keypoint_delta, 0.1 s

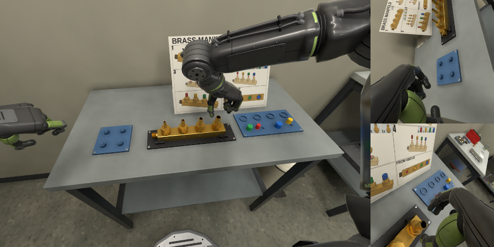R 117 346 375, 0 100 0, 91 0 40, 45, tips 15 17 124, 24 77 125, 6 77 125, -10 40 66, -22 39 60. L -368 326 245, -23 93 29, -80 0 -61, 22, tips 17 -21 106, 17 -73 107, 6 -43 74, -10 -40 66, -21 -39 60. Base. Head -7 47. Camera 1347, 0 74 68, 100 0 0

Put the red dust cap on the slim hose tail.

R500500500494500498507501503t500487501i496514502m499480485r500500499l500500500 L500500500497500497504500503t500500500i500500500m500500499r500500500l500500500 B500500500 E500500
